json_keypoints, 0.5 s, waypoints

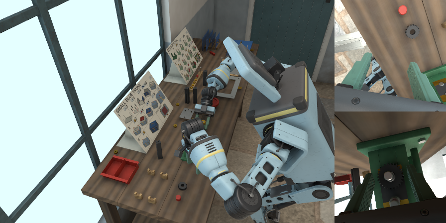R 465 33 71, 0 84 -54, -100 -1 -1, 52. L 386 406 188, -3 4 -100, 78 -63 -5, 59. Base. Camera 157 1114 1083, 33 -71 -62, -93 -37 -7
{"right": {"points": [465.7, -68.4, 135.8, 501.4, 33.0, 71.3, 429.2, 32.2, 70.5]}, "left": {"points": [389.8, 401.1, 307.5, 416.6, 381.2, 185.7, 355.5, 430.8, 189.6]}, "base": [0.0, 0.0, 0.000]}

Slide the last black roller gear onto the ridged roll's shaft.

{"right": {"points": [449.7, -145.3, 193.8, 485.2, -53.4, 116.3, 413.6, -60.0, 109.4]}, "left": {"points": [457.9, 359.1, 224.3, 471.7, 407.4, 108.5, 395.1, 393.3, 120.2]}, "base": [0.1, -0.1, 0.000]}
